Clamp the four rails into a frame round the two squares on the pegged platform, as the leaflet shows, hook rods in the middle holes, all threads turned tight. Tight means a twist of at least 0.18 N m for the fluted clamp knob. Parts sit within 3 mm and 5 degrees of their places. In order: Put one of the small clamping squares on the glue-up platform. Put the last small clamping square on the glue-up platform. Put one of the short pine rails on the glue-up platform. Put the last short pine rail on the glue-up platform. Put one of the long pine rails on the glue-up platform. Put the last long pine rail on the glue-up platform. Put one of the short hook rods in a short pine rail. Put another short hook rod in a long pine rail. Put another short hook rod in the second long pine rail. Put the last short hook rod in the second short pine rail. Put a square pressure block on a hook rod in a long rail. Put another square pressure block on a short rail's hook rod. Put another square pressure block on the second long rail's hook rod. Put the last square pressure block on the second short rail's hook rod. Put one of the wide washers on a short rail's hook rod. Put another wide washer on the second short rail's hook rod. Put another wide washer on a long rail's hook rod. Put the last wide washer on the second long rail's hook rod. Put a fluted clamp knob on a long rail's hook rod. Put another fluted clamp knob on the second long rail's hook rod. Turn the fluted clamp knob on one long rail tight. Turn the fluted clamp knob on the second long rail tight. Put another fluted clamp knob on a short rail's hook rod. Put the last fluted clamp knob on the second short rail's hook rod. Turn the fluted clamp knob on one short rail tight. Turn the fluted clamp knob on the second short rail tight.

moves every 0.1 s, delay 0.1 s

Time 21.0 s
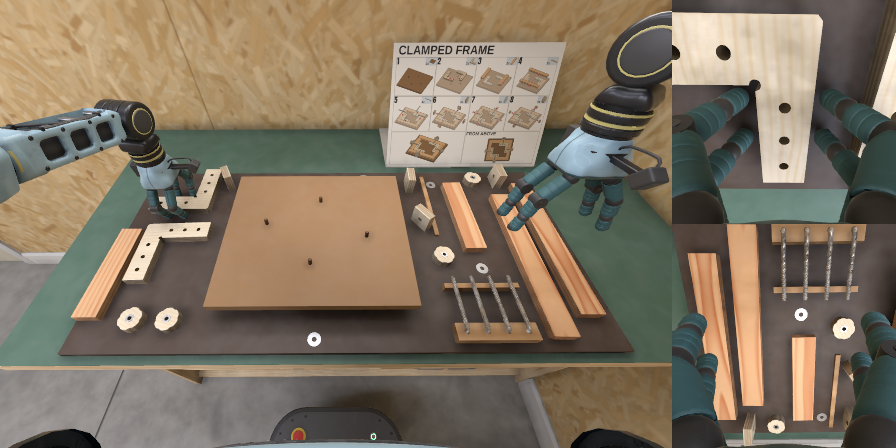C552 R582580319500598479400500499112t519434631i519566631m481566631r481434631e619531263 L404621362500600500502500400049t519533631i519467631m481467631r481533631e398544288 E500552

Lt500495500i500505500m500505500r500495500
Lt500495500i500504500m500504500r500496500
Lt500497500i500506499m500507499r500493499
Lt500486496i500523493m500523493r500477493
Lt500477492i500536484m500536484r500464484
L500499499t500475490i500538481m500538481r500461481
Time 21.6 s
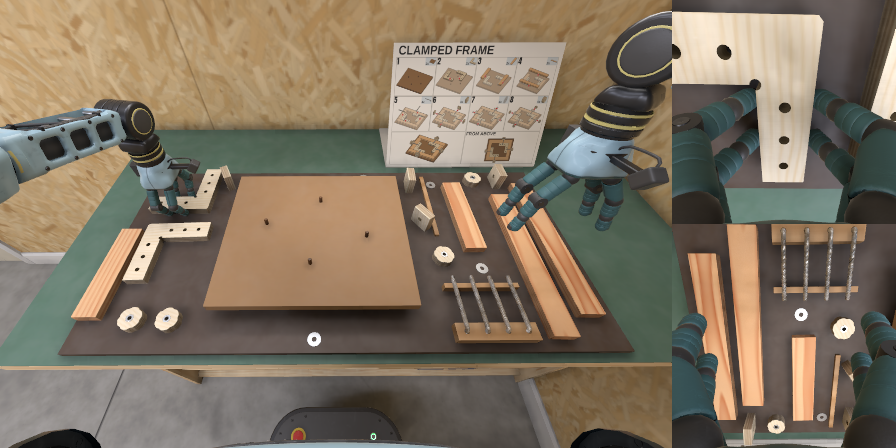C552 R582580319500598479400500499112t519434631i519566631m481566631r481434631e619531263 L404621362500600500502500400035t519526630i519475631m481475631r481526631e398544288 E500552

L500497499r500462481
L500494499t500477491i500536482m500536482
L500486499r500463482
L500477498500501501500i500535482r500464482
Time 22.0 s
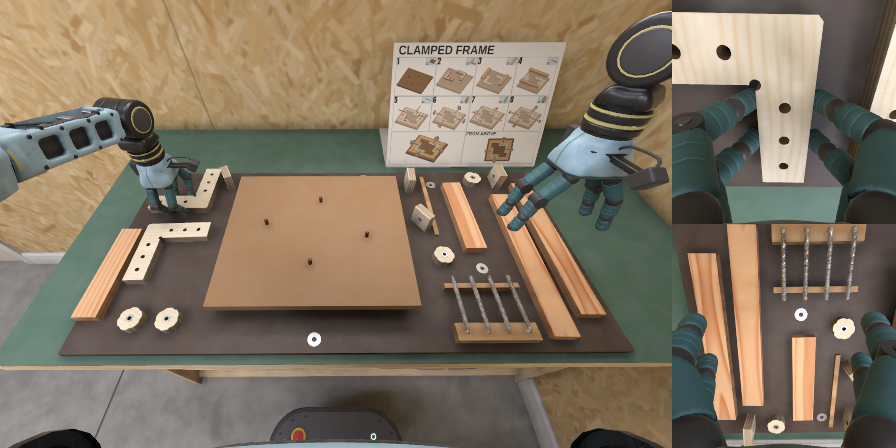C552 R582580319500598479400500499112t519434631i519566631m481566631r481434631e619531263 L404620362500600500502500400033t519525630i519476631m481476631r481525631e398544288 E500552

L503466496500503501500e497484495
L507459494501505500500e495480494
L516458489500512500500e495478492
L526461484500520500500e493480489
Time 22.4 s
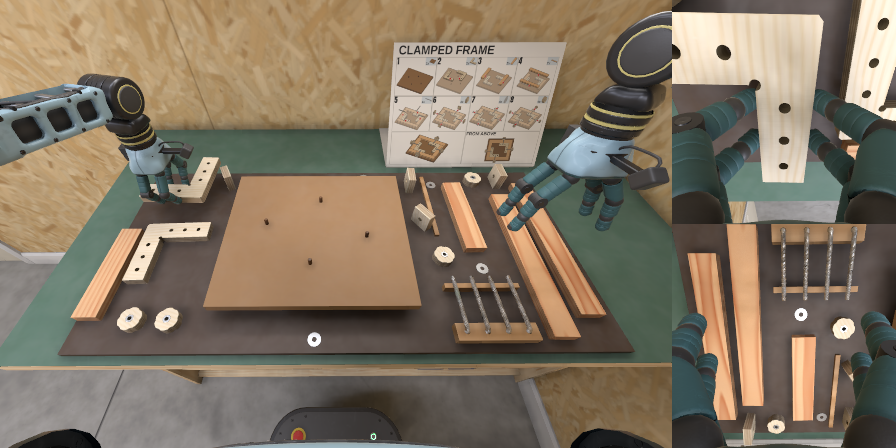C552 R582580319500598479400500499112t519434631i519566631m481566631r481434631e619531263 L405609361500600500498500400033t519525630i519476631m481475631r481525631e396539286 E500552

L539469476500531500500e493482490
L549476471500538500500
L555484467499543500500
L557489465499545500500
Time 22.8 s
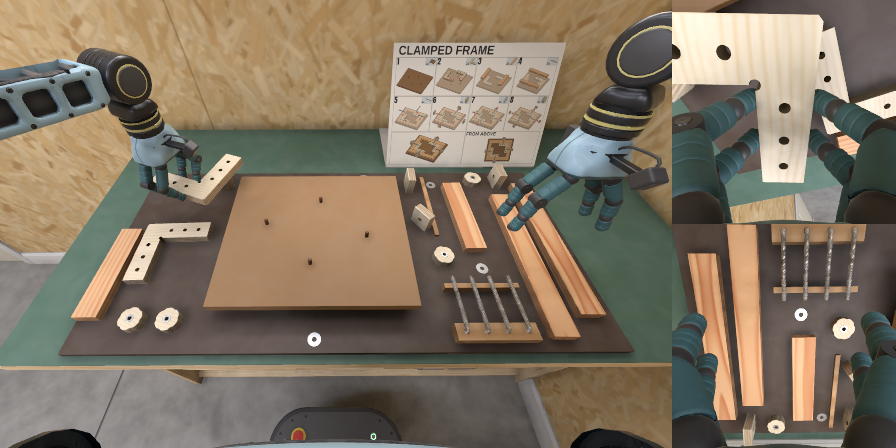C552 R582580319500598479400500499112t519434631i519566631m481566631r481434631e619531263 L419598353499600501461500408033t519525630i519476631m481475631r481525631e393532282 E500552

L558495465499546499500e502495500
L558501465499546499500e506495504
L558507465499546499500e510496508
L557511465499545500500
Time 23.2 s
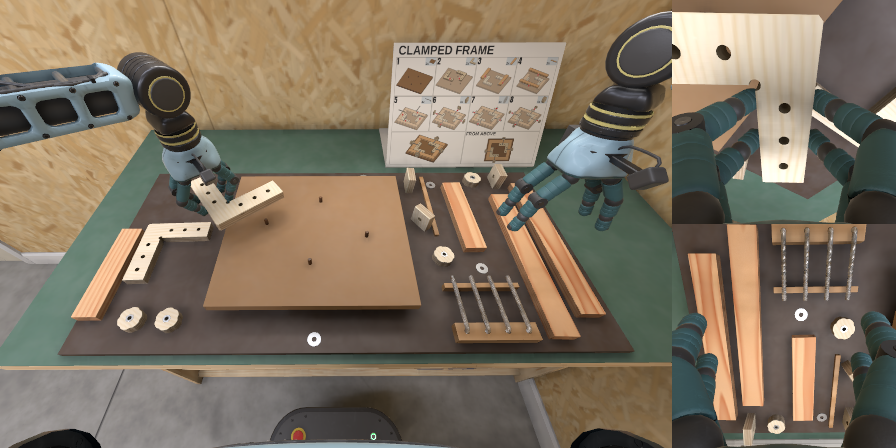C552 R582580319500598479400500499112t519434631i519566631m481566631r481434631e619531263 L439597342499600501418500442033t519525630i519476631m481475631r481525631e393530281 E500552

L552514468499542500500
L545515471499536499500
L533512479499527499500
L522508485499518499500
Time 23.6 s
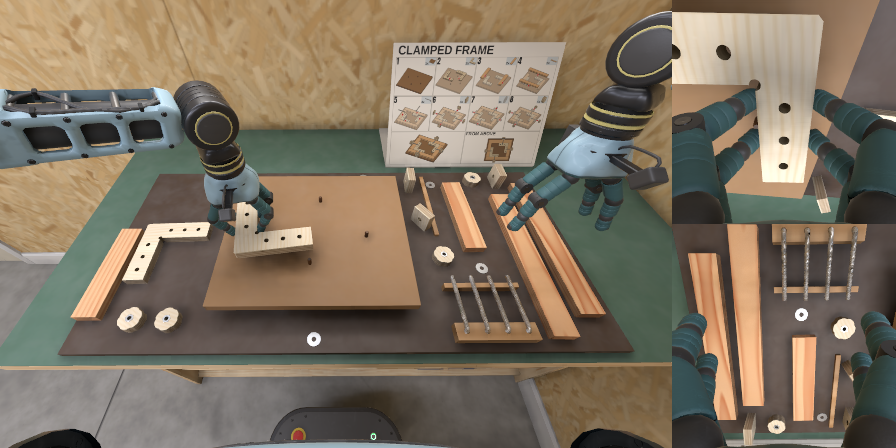C552 R582580319500598479400500499112t519434631i519566631m481566631r481434631e618531263 L457602331499600501401499487033t519525630i519476631m481475631r481525631e397529285 E500552

L511505492
L505502496500504499500
hold
hold
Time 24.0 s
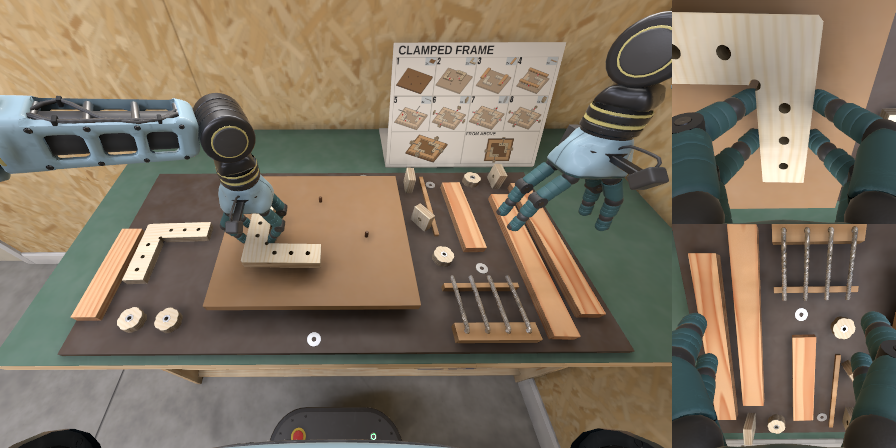C552 R582580319500598479400500499112t519434631i519566631m481566631r481434631e618531263 L461603329499600500400499499033t519525630i519476631m481475631r481525631e400530287 E500552

hold
hold
hold
L498499499
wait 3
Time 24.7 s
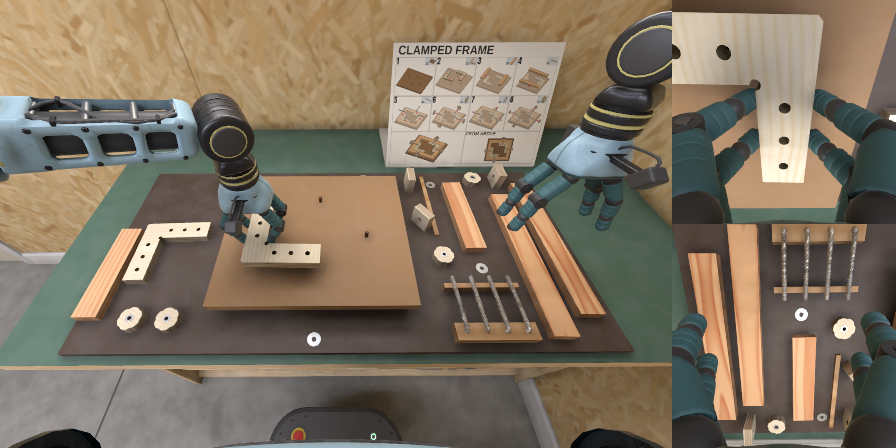C552 R582580319500598479400500499112t519434631i519566631m481566631r481434631e618531263 L461603329499600500400499499033t519525630i519476631m481475631r481525631e399530287 E500552

hold
L500500499
L500502500500499499500
L500504500
L500505500499499499500
L500505499
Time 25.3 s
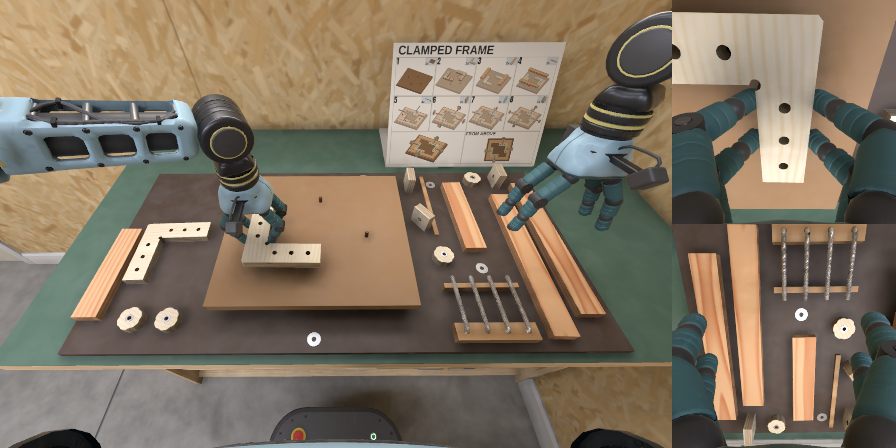C552 R582580319500598479400500499112t519434631i519566631m481566631r481434631e618531263 L461604329500600500400500498033t519525630i519476631m481475631r481525631e399531287 E500552

L500505499
L499506499t500478492i500536482e502499501
L499506499
L499506499
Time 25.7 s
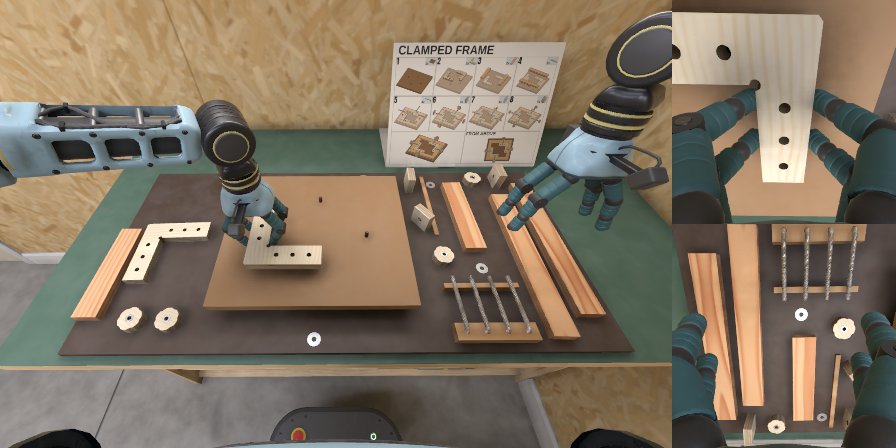C552 R582580319500598479400500499112t519434631i519566631m481566631r481434631e618531263 L461606329500600499400500498033t519525630i519476631m481475631r481525631e400532288 E500552

L500505499
L500505499
L499505499
L499504499t500489497i500519493m500520493r500480493
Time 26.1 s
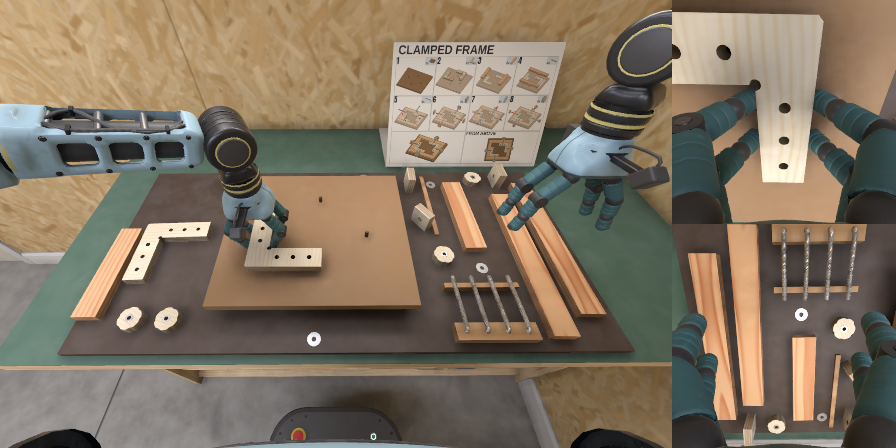C552 R582579319500598479400500499112t519434631i519566631m481566631r481434631e618531263 L461608329500600499400500498033t519525630i519476631m481476631r481525631e400532288 E500552

Lt500501500i500501500m500499500r500501500
Lt500502500i500498500m500498500r500502500
Lt500504500i500496500m500496500r500504500
Lt500508500i500491500m500491500r500508500
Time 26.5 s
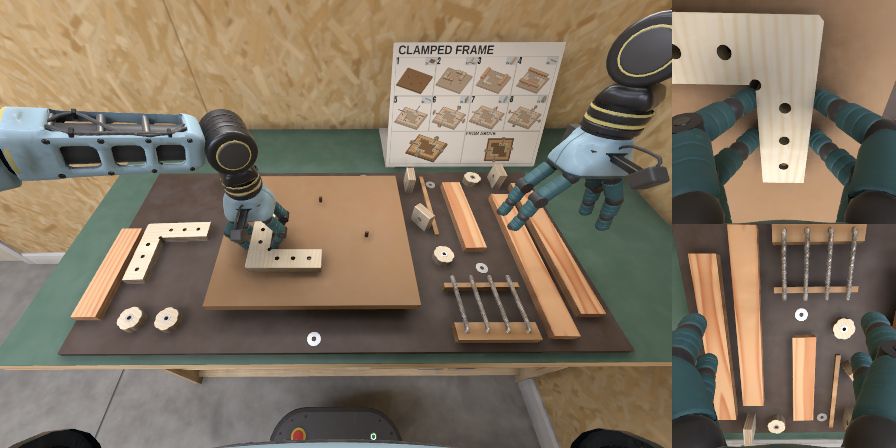C552 R582579319500598479400500499112t519434631i519566631m481566631r481434631e618531263 L461609329500600500400500498037t519527630i519474631m481474631r481527631e400532288 E500552

Lt500509501i500490500m500491500r500509500
Lt500505501i500493500m500494500r500506500
Li500497500
hold
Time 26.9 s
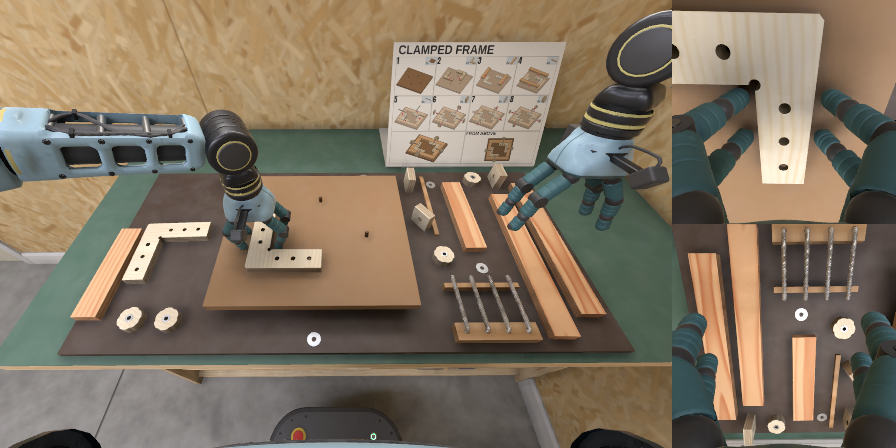C552 R582579319500598479400500499112t519434631i519566631m481566631r481434631e618531263 L461610329500600499400500498053t519535631i519466631m481466631r481534631e400532288 E500552

hold
L500497499
L499494499
L499486499500499500500
L497478499500497500500
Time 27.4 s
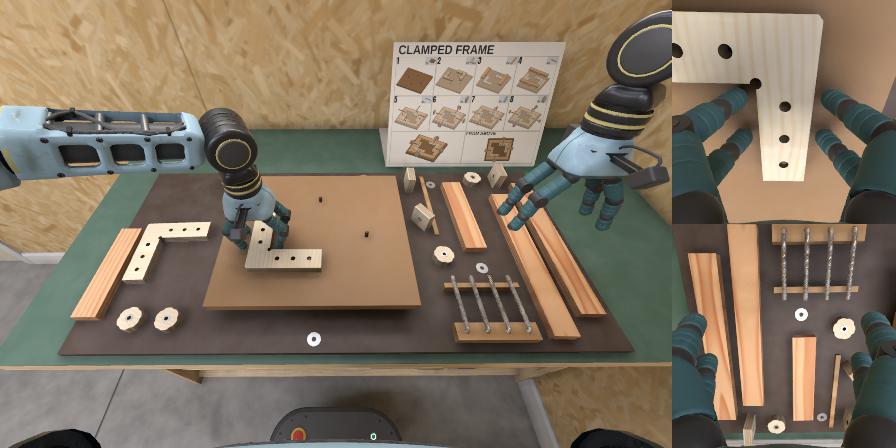C552 R582579319500598479400500499112t519434631i519566631m481566631r481434631e618531263 L461608329500600499400500498054t519535631i519465631m481465631r481535631e400532288 E500552

L490474501500491500500
L480477503500483500500
L468486507500473500500
L458496509500464500500e482500484
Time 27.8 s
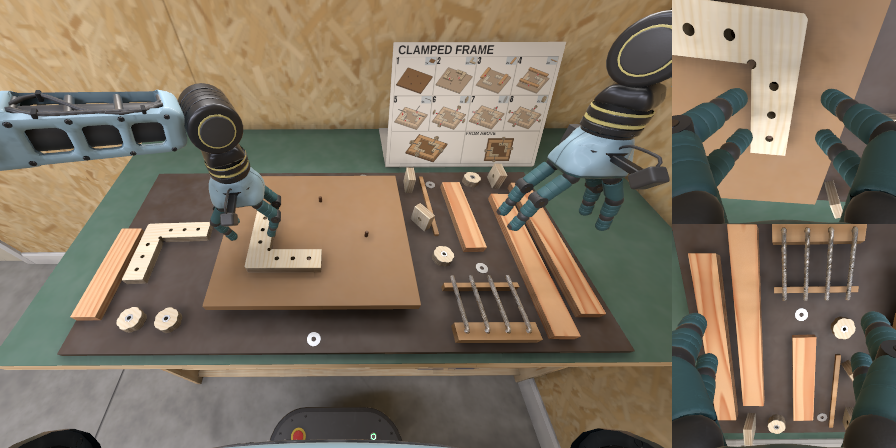C552 R582579319500598479400500499112t519434631i519566631m481566631r481434631e618531263 L457600330501600500401501484054t519535631i519465631m481465631r481535631e397530285 E500552

L451505511500457501500e481502483
L447509512500454501500e481505483
L446511512500453501500e482507483
L446511512500453501500e484508484
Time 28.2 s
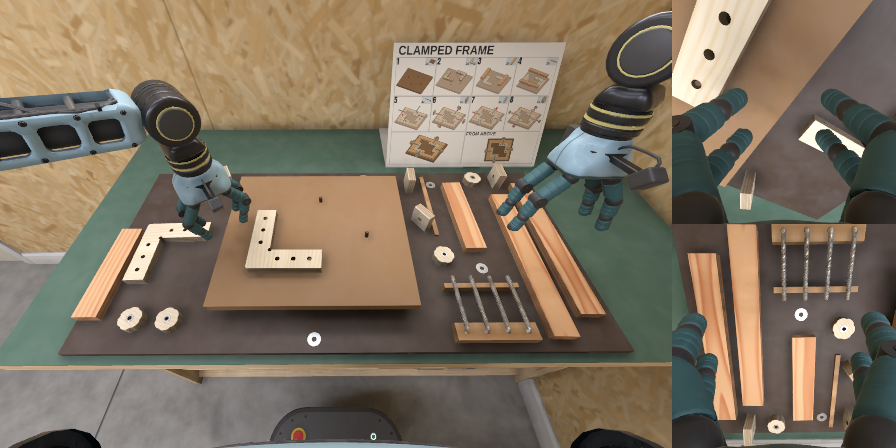C552 R582580319500598479400500499112t519434631i519566631m481566631r481434631e619531263 L440602334501600500422500437054t519535631i519465631m481465631r481535631e391531279 E500552

L446510512500453501500e487507486
L447510511500453501500
L451509510500457501500
L457509509501462501500e492512493
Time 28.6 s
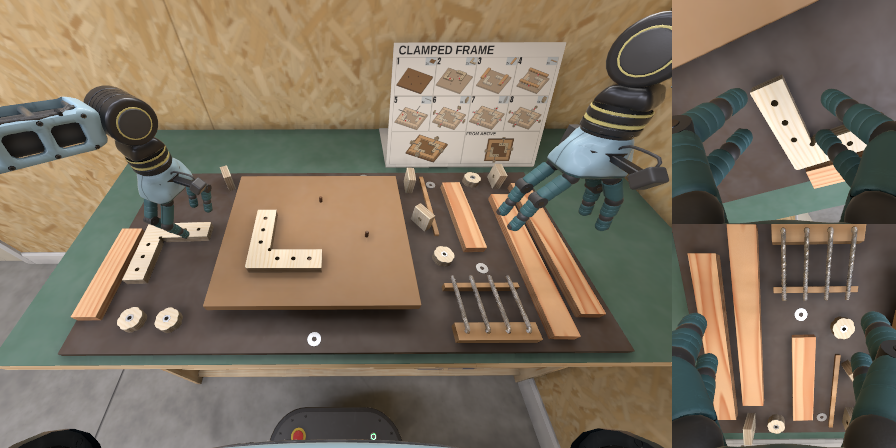C552 R582580319500598479400500499112t519434631i519566631m481566631r481434631e619531263 L423605338501600499463500407054t519535631i519465631m481465631r481535631e385533274 E500552

L468506507501472501500e495512497
L479504504501481501500e497507498
L489502502500490500500
hold
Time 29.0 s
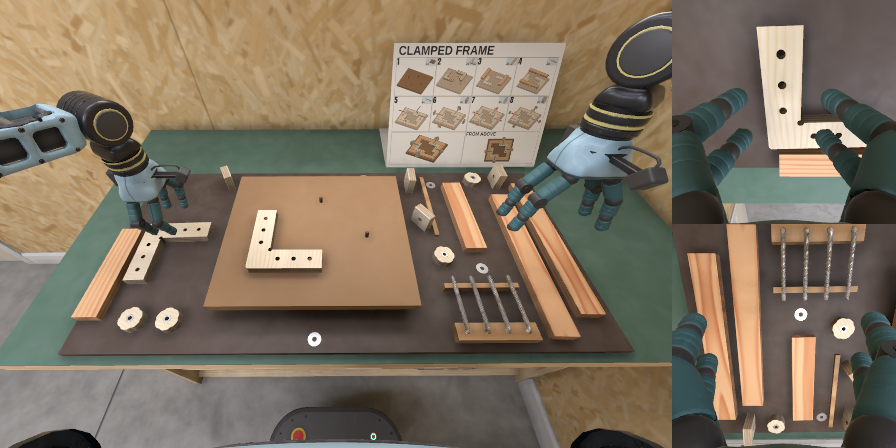C552 R582580319500598479400500499112t519434631i519566631m481566631r481434631e619531263 L410608341500600500503500400054t519535631i519465631m481465631r481535631e383537271 E500552

hold
hold
L500503498
L501508498501500501500
L501517498
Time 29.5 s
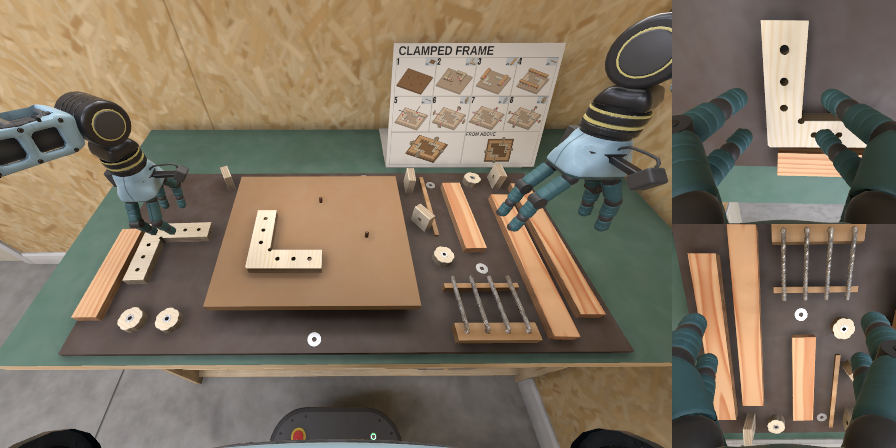C552 R582580319500598479400500499112t519434631i519566631m481566631r481434631e619531263 L410609341500600500505500400054t519535631i519465631m481465631r481535631e383537271 E500552

L501524499
L501526499
L500524499
L500517499
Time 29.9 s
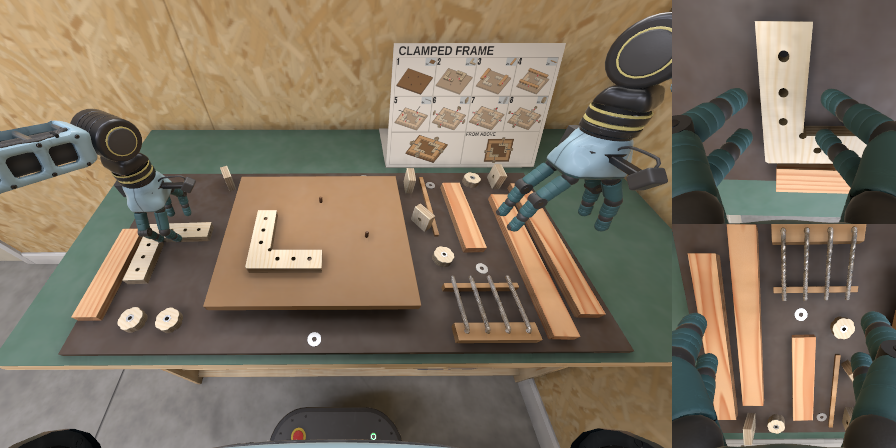C552 R582580319500598479400500499112t519434631i519566631m481566631r481434631e619531263 L410616341500600500505500400054t519535631i519465631m481465631r481535631e383540272 E500552

L500510499
L501505498
hold
L500500499
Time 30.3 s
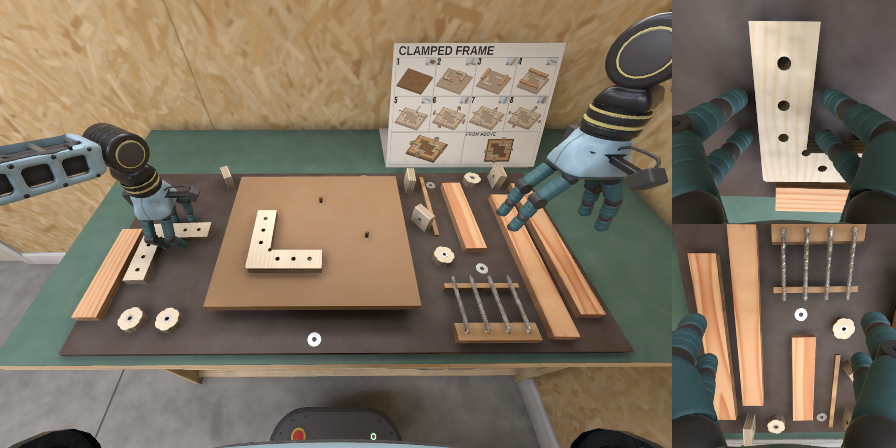C552 R582580319500598479400500499112t519434631i519566631m481566631r481434631e619531263 L410621341500600500505500400054t519535631i519465631m481465631r481535631e384541273 E500552

hold
hold
Lt500494500i500506500m500506500r500494500
Lt500496500i500502500m500502500r500498500
Lt500492499i500512499m500512499r500488499
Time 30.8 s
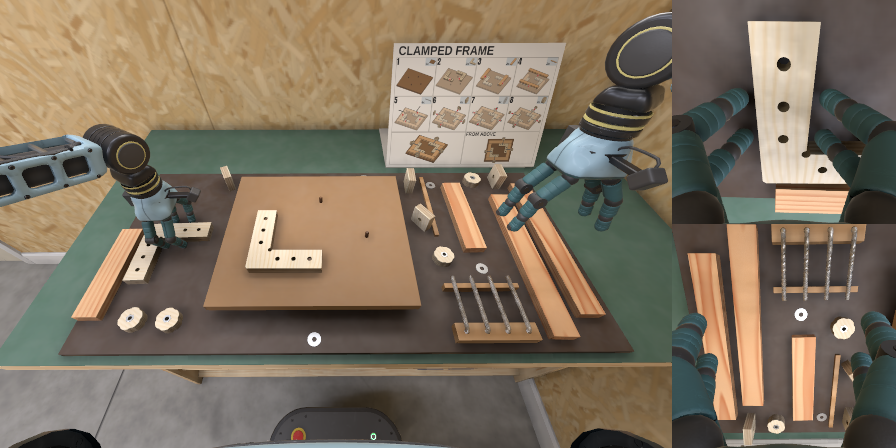C552 R582580319500598479400500499112t519434631i519566631m481566631r481434631e619531263 L410621341500600500505500400050t519533631i519467631m481467631r481533631e384541273 E500552

Lt500496500i500504500m500504500r500496500
Lt500495500i500505500m500505500r500496500
Lt500496501i500504501m500499501r500496501
Lt500498500
Li500501500m500501500r500498500
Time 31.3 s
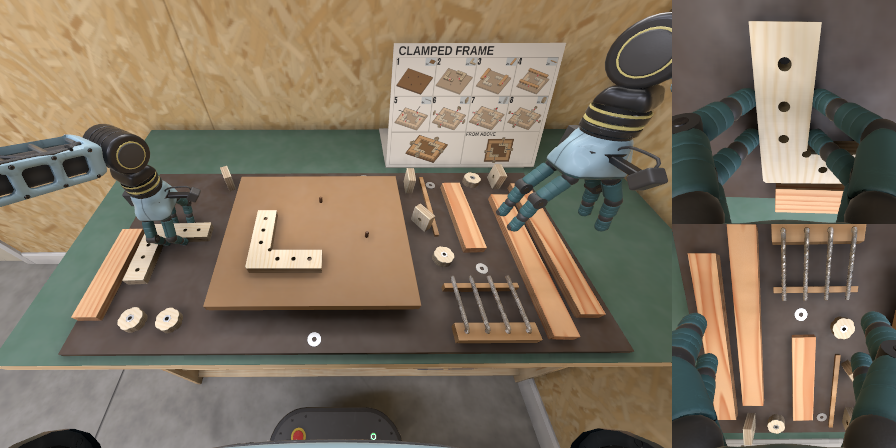C552 R582580319500598479400500499112t519434631i519566631m481566631r481434631e619531263 L410621341500600500505500400037t519527631i519473631m481472631r481527631e384541273 E500552

Lt500489496i500517494m500518495r500484495
Lt500479493i500531487m500532488r500471488
L500499499t500475490i500537482m500537483r500464483
L500497499t500477491i500535483m500535484r500466484
L501493499i500534484m500533485r500467485
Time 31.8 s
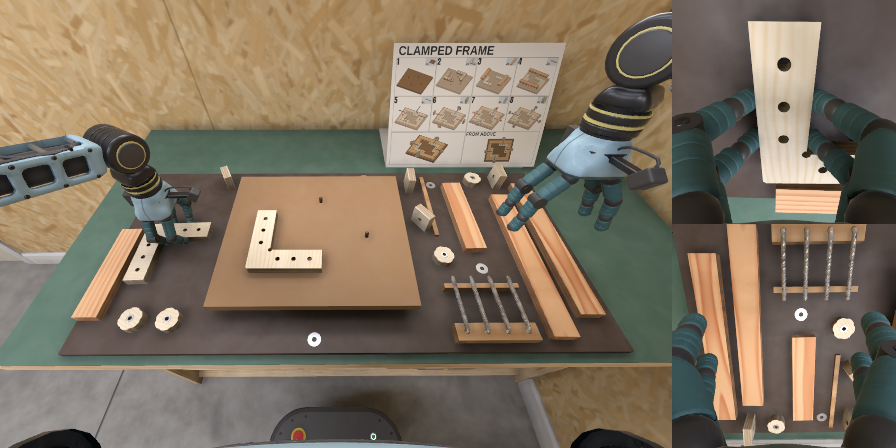C552 R582580319500598479400500499112t519434631i519566631m481566631r481434631e619531263 L410621341500600500505500400033t519524630i519475631m481475631r481525631e384541273 E500552

L502485499500501500500t500479492i500533485r500468485
L505476499500503500500m500532486r500468486
L514467499500507500500e503487501
L526463499500512500500
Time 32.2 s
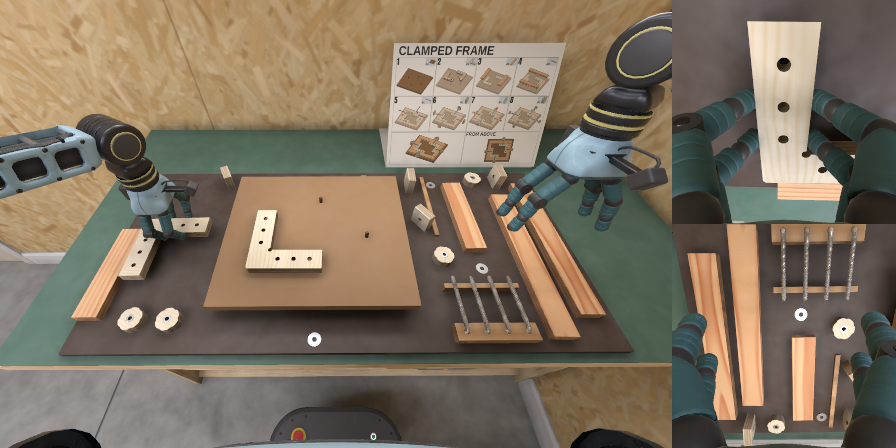C552 R582580319500598479400500499112t519434631i519566631m481566631r481434631e619531263 L411616341500600501503501400033t519524630i519475631m481475631r481525631e383540272 E500552

L543465499500519500500r500469486
L557469500499525500500
L566475500499529501500
L571478500499531500500e532485530
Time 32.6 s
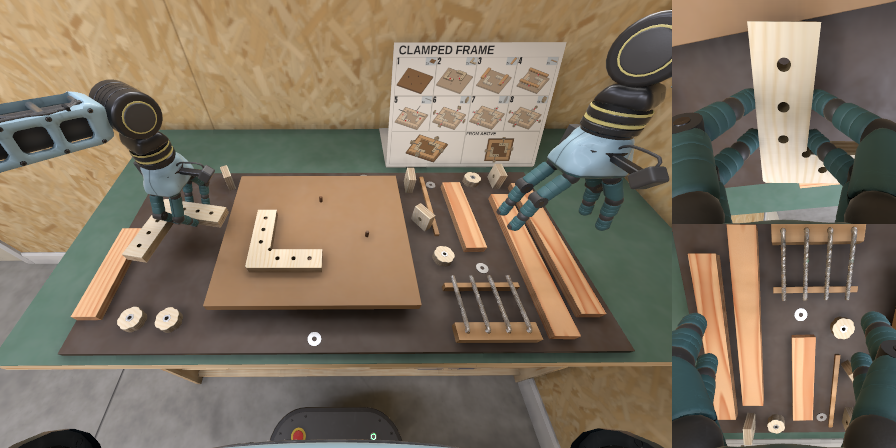C552 R582579319500598479400500499112t519434631i519566631m481566631r481434631e619531263 L427603342500600500479500402033t519524630i519475631m481475631r481525631e387535276 E500552

L573481499500532500500e536486530
L574483499500533499500e540488530
L575487499500533499500e544493530
L575489499500533499500e548496529
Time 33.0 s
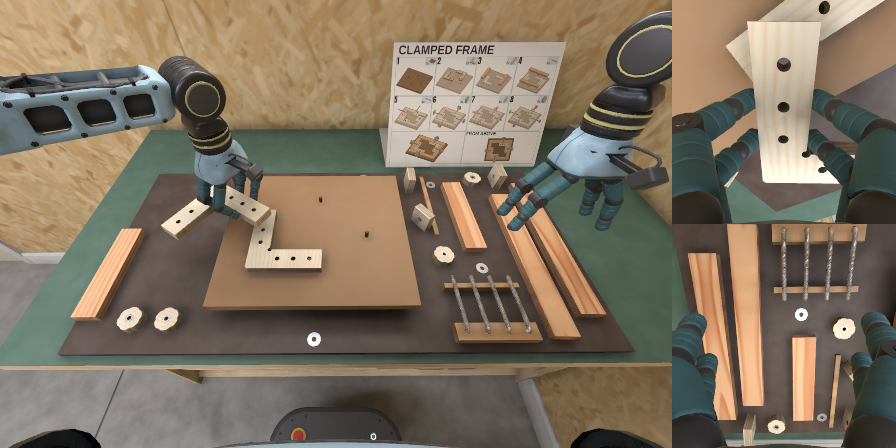C552 R582580319500598479400500499112t519434631i519566631m481566631r481434631e618531263 L452597342499600500442500418033t519524630i519475631m481475631r481525631e398530286 E500552

L575492500500533499500e552499527
L575495500500534499500e556501524
L575498500500534499500
L575500500500534499500
